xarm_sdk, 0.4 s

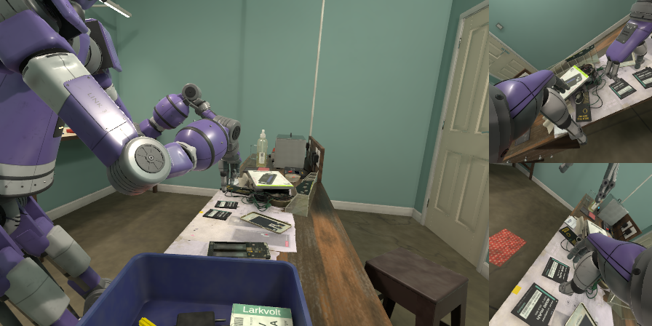R 486 71 82, 1 2 -100, 42 91 2, 57, tips 15 11 124, 23 83 125, 6 83 125, -10 40 66. L 480 263 191, 0 0 -100, -94 34 0, 96, tips 15 12 123, 21 -106 124, 4 -106 125, -13 -107 122. Base. Camera 309 -752 329, 27 94 -20, 96 -27 5
right.set_servo_cartesian([486.3, 71.4, 82.5, 178.8, 0.2, 155.3])
right.set_gripper_position(500)
right.move_thumb(15.0, 11.0, 124.3)
right.move_index(23.5, 82.6, 125.5)
right.move_middle(6.2, 82.5, 125.5)
right.move_ring(-10.0, 40.0, 66.3)
left.set_servo_cartesian([480.1, 263.4, 191.4, 179.9, 0.1, -110.0])
left.set_gripper_position(850)
left.move_thumb(15.0, 12.0, 123.1)
left.move_index(21.1, -105.7, 124.2)
left.move_middle(4.0, -106.2, 125.3)
left.move_ring(-12.5, -106.9, 121.5)
base.move(0.0, 0.0, 0.0)

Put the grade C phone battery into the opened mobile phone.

right.set_servo_cartesian([448.6, 17.7, 57.7, 179.0, -0.3, 148.4])
right.set_gripper_position(503)
right.move_index(23.5, 82.4, 125.4)
right.move_middle(6.2, 82.5, 125.4)
right.move_ring(-10.0, 40.2, 66.0)
left.set_servo_cartesian([479.8, 262.9, 191.9, 179.9, 0.2, -110.0])
base.move(0.0, -0.2, 0.0)
